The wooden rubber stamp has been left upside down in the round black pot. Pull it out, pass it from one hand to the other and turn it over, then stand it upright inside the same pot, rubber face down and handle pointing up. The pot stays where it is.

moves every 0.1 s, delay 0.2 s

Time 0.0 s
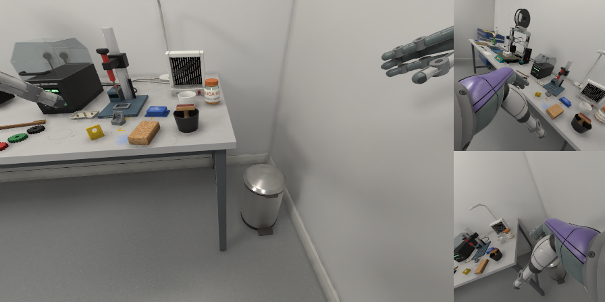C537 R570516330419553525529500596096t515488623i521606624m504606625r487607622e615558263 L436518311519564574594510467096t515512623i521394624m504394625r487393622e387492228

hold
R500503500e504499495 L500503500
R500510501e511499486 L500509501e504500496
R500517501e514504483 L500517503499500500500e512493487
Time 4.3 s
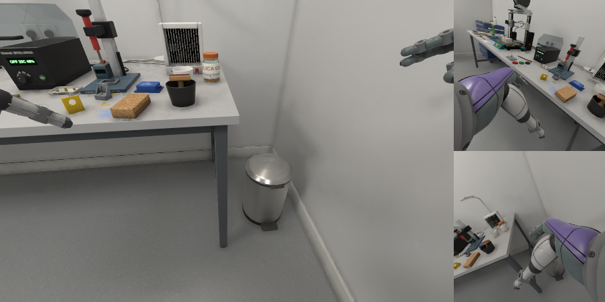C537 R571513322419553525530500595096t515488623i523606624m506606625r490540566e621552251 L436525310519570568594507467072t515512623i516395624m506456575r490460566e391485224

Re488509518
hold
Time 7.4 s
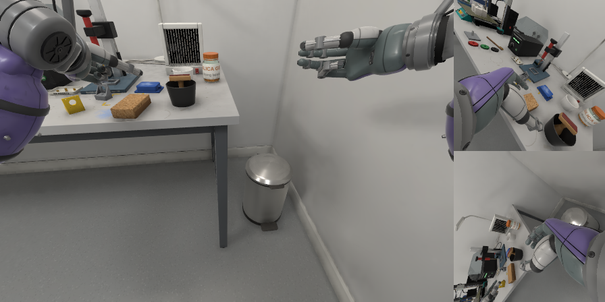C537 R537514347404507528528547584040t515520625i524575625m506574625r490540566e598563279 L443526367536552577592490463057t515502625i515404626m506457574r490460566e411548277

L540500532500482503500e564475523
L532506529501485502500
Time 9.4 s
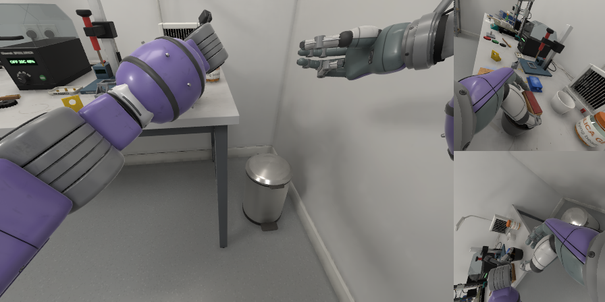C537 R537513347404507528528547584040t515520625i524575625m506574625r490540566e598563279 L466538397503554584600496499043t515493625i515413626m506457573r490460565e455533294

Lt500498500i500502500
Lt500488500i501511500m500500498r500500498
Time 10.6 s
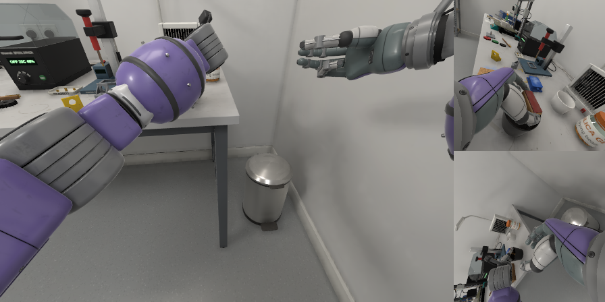C537 R537513347404507528528547584040t515520625i524575625m506574625r490540566e598563279 L466538397503554584600496499037t515489625i515417626m506456567r490459559e455533293

R482504515496502507500 L500474500501500498500i503531494m500499498r500499498e499478500
R478504517495503511500 L498468499503501495500e494479500
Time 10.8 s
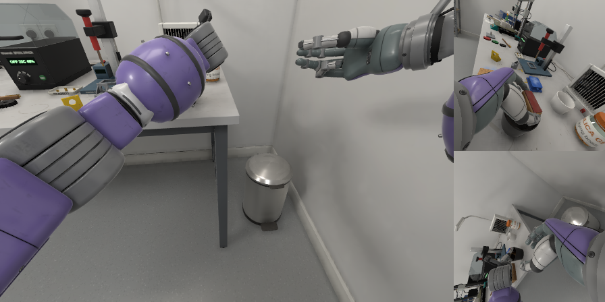C537 R536514348404506528528549583040t515520625i524575625m506574625r490540566e597563279 L466537397503554584600496499037t515488625i515417626m506456565r490459557e456532293

R478505518494503513500 L498471499505502491500e490487500
R478505519493503512500 L499480499506503487500e484497499
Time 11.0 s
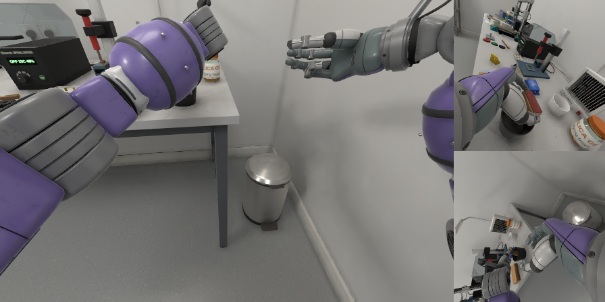C537 R532514352405501530526553581040t515520625i524575625m506574625r490540566e594564282 L466531397504553585600494499037t515488625i514417625m506456564r490458556e455528293

R478505519493503512500 L499486499508503485500
R477505518493503513500 L498488498509503484500
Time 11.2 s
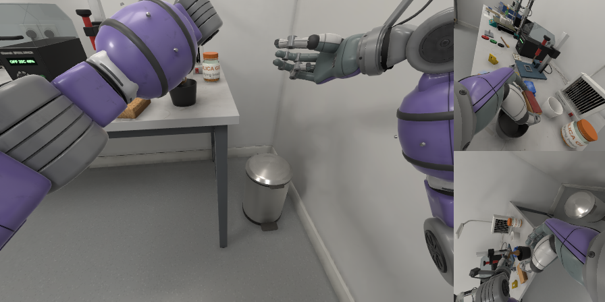C537 R527515356406493532522559577040t515520625i524575625m506574625r490540566e589566284 L466525397510548587599486497037t515488625i514417625m506455563r490458556e453525293

R476506519493504513500 L497487497509503484500
R477505519493504513500 L497487497508503484500
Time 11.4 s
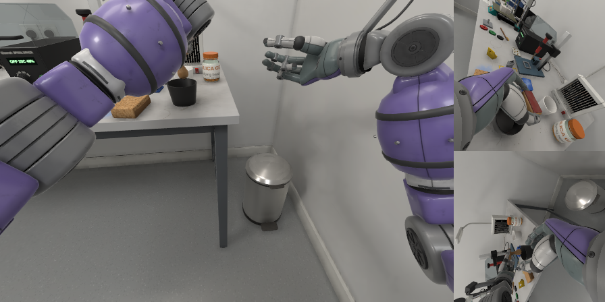C537 R522516360407486534517565574040t515520625i524575625m506574625r490540566e584567286 L466522397517541589597475493037t515488625i514417625m506455563r490458556e449525293

R477505518493503513500 L498488497508503484500
R477504518494503513500 L499488496509503485500
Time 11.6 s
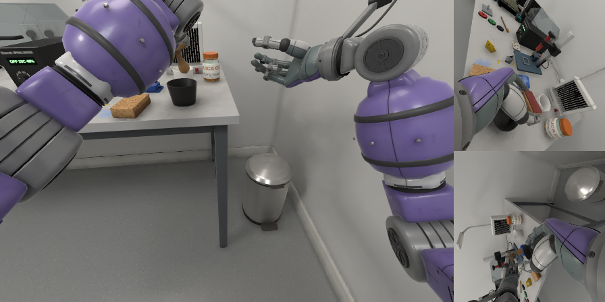C537 R517517364410479538513571570040t515520625i524575625m506574625r490540566e579569288 L466518396523533591593464489037t515488625i514417625m506455563r490458556e445527293

R476504518494504513500 L498488496509503484500
R476503518493504512500 L497488495509504484500e484510497
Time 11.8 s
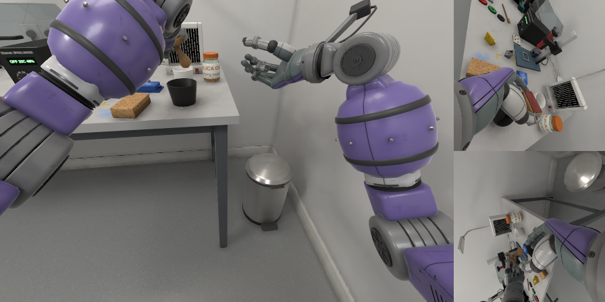C537 R512517369413472541507575566040t515520625i524575625m506574625r490540566e573570289 L466515395529524593588454485037t515488625i514417625m506455563r490458556e442529292

R476501517493503513500 L498489494509504484500e484511496
R475500516493503513500e475498505 L498490493508503484500e489514496
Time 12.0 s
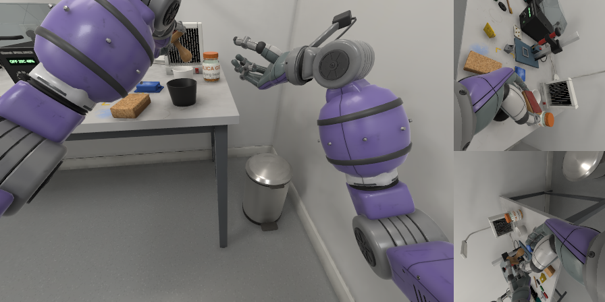C537 R507518373417466545501579562040t515520625i524575625m506574625r490540566e568571290 L465512394533514593581445479037t515488625i514417625m506455563r490458556e439532292

R475499516493504512500e484494506 L499490493508503484500e495519497
R475496514493504512500e491489508 L497491493509503484500e497522496
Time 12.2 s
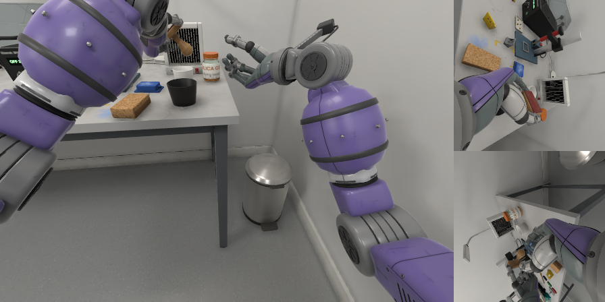C537 R502518377422461548494582558040t515520625i524575625m506574625r490540566e561571292 L465510393537504593573438473037t515488625i514417625m506455563r490458556e435534291

R475495512494503512500e493487508 L498491492509503484500e498523496
R479493510495502510500e493487507 L497491491509503485500e499522495
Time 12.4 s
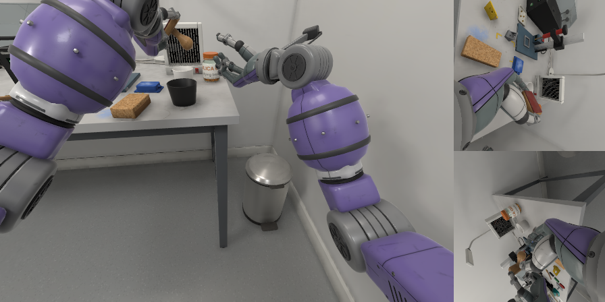C537 R496517380427456553489584554040t515520625i524575625m506574625r490540566e557570293 L465507391539493592565431468037t515488625i514417625m506455563r490458556e434538290

R484494507496501506500e494489506 L498493490508503486500
R489495504498501503500e498491505 L498494490506502489500
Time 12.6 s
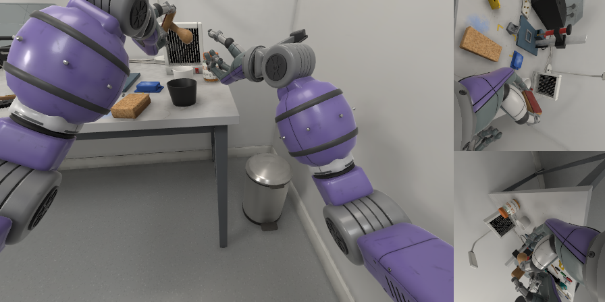C537 R491516383432453556482585550040t515520625i524575625m506574625r490540566e556567295 L464505389539482590555426461037t515488625i514417625m506455563r490458556e433543289

R493497502e500494503 L498495493504502492500
hold
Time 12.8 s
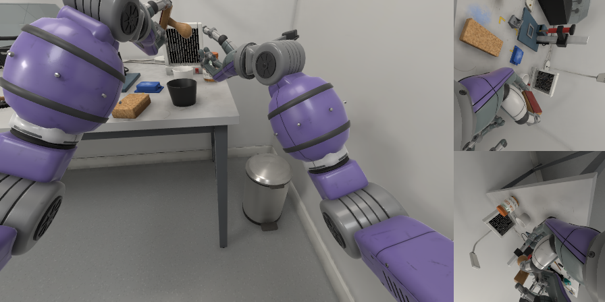C537 R488514384434451557479585548040t515520625i524575625m506574625r490540566e554565296 L464503387539474588547423456037t515488625i514417625m506455563r490458556e433548288

L500499499
hold
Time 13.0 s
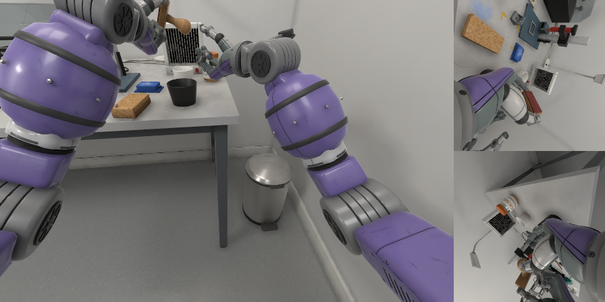C537 R487514385435451558479585548040t515520625i524575625m506574625r490540566e554563297 L463502386539469587542422454037t515488625i514417625m506455563r490458556e432550287

hold
R491493503500501499500t500501499i500499500m500499500e497489505 Lt501469494i504531494m500499499r500499500
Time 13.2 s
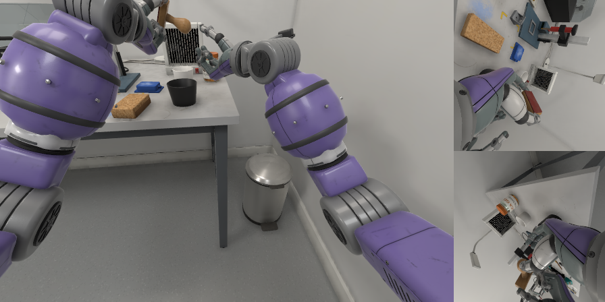C537 R487514385435451558479585548040t515520625i524575625m506574625r490540566e554563297 L463502386539469587542422454037t515488625i514417625m506455563r490458556e432550287

R483487505499502498500e494479509
R481487505499502498500e495478509
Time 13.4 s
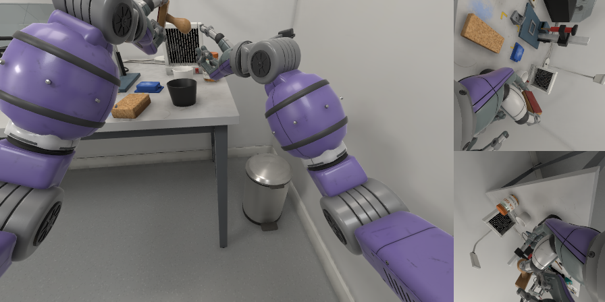C537 R487514385435451558479585548040t515520625i524575625m506574625r490540566e554563297 L463502386539470587542422454037t515488625i514417625m506455563r490458556e432550287

R484490505t500502500i500498500m500498500e497480508
R488493505i500499500m500499500e498484506
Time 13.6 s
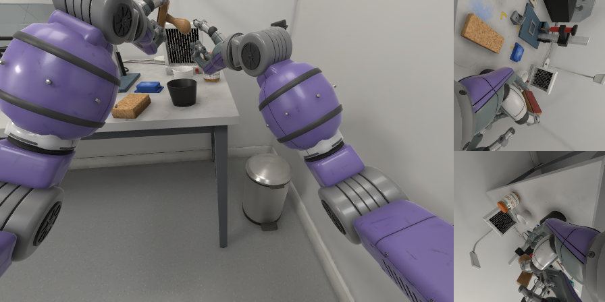C537 R482511386435453559481586548038t515521624i524574625m506573625r490540566e553559299 L463502386539470587542422454038t514488624i515417625m506454563r490457556e432550287

R492495503t500509499i499496500m500496500r500500498e498489503 L500500500
R495497501t499500500i500500501m501500500r500500499e499494502
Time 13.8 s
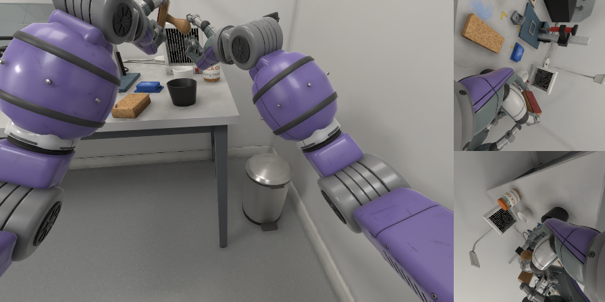C537 R479508387435453560482586548036t515521624i524573625m506572625r490540566e552554301 L463502386539470587543422454038t514488624i515417625m506454562r490457556e432550287

Rt500506499i500496500m500497500r500500499
Rt500497501i501500500m500500501r500500501
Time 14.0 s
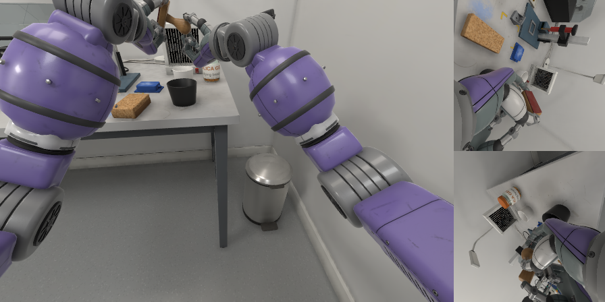C537 R477508388435453560482586548031t515525624i523571625m506571625r490540565e552552301 L463502386539470587543422454038t514488624i515417626m506454562r490457556e432550287

Rt500500501i500497500m500498501
Rt500497501i500495500m500495500
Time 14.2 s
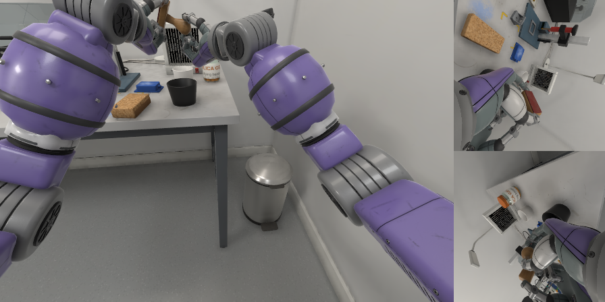C537 R477507388435453560482586548029t515526624i524570626m506570625r490540565e552551302 L463502386539470587543422454038t514488624i515417626m506454562r490457556e432550287

Rt500499500m500494500
Ri500494500m500497500
